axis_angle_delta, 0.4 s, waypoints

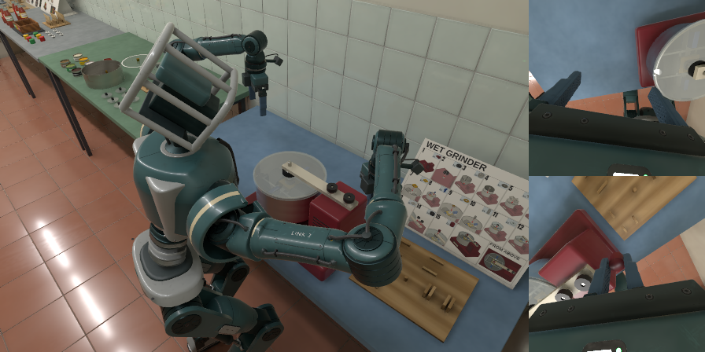R 429 -278 272, 1 0 -100, -20 -98 0, 23. L 364 248 355, -1 1 -100, -18 -98 0, 110. Base. Camera -117 -727 952, 34 68 -65, 88 -48 -4

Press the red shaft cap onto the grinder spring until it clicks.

right position: -2.0 8.2 3.5; rotation: 0.01 0.06 1.00 7.3; gripper: 0.0
left position: 0.0 0.0 0.0
base: 0.0 0.0 0.0
